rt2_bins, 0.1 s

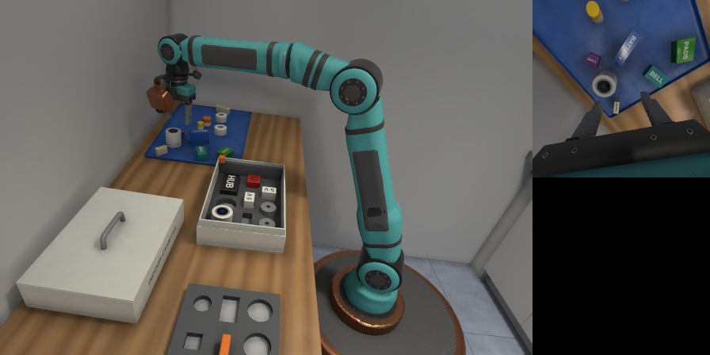R 834 -100 947, 0 0 -100, -99 15 0, 66. Base. Camera 322 850 1442, 16 -82 -55, -96 -26 12

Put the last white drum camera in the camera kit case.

0 132 125 123 128 128 127 101 128 128 128
